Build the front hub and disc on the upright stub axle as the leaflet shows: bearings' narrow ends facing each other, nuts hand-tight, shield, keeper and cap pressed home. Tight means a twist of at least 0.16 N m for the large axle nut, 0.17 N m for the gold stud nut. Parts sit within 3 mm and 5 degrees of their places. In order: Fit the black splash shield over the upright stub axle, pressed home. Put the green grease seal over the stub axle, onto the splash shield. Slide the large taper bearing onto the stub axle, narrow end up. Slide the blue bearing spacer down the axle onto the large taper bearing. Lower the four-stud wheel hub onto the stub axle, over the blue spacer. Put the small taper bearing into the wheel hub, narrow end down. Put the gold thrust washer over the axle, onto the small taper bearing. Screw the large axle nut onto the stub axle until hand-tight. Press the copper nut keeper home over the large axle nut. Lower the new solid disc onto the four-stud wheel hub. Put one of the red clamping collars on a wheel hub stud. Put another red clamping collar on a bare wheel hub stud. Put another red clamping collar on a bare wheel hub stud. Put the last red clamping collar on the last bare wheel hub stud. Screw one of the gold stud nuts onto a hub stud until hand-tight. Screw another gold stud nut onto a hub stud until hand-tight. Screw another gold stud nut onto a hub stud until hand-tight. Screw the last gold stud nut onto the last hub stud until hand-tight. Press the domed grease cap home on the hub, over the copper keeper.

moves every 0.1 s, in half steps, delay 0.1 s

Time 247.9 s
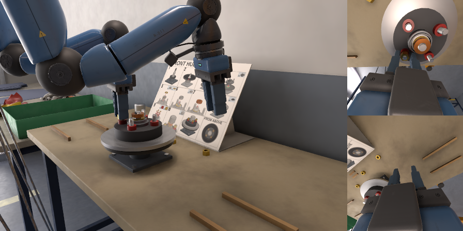C515 R531543405515599504528500404034e451514382 L466554439500600500556500417030e388512452

L500498500500394500500
L500500500500394500500
L498500499500396500500
L498500499500396500500
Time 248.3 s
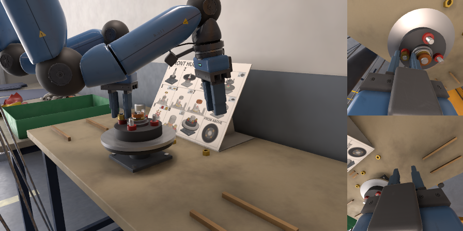C515 R531543405515599504528500404034e451514382 L466554439500600500599500483030e388512451

L500500500500396500500
L500500500500402500500
L500498500500438500500
hold
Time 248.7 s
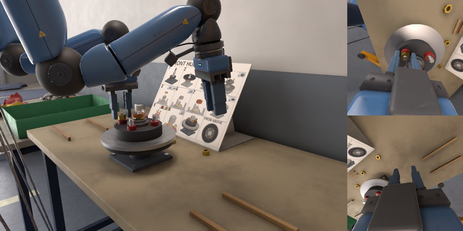C515 R531543405515599504528500404034e451514382 L466554439500600500583500556030e389512452

hold
L500500500501500498470
hold
hold
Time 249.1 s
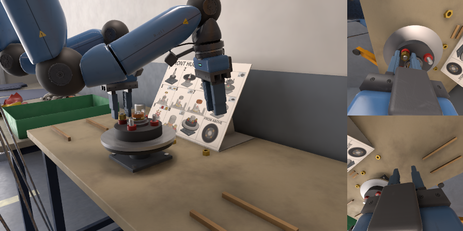C515 R531543405515599504528500404034e451514382 L466554439500600500582499557021e388512452

hold
hold
hold
L498500499499546502500
L498500499499590502500
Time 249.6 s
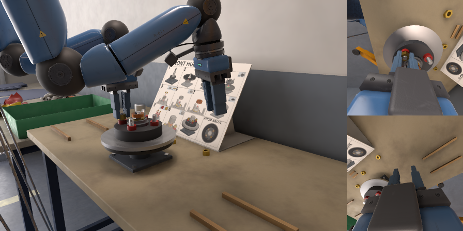C515 R531543405515599504528500404034e451514382 L466554439500600500589500545020e388512452

L498500499500604500500
L498500499502604501500
L498500499501606503500
L498500499499606502500
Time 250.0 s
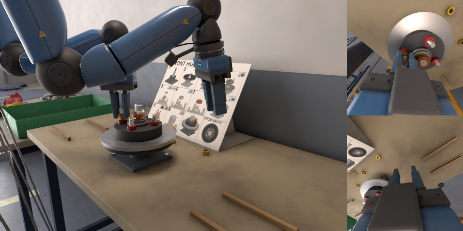C515 R531543406515599504528500404034e451514382 L466554439500600500594500467020e388512452

L498500499500604500500
L500498500502604501500
L500498500500606500500
L500498500500606500500
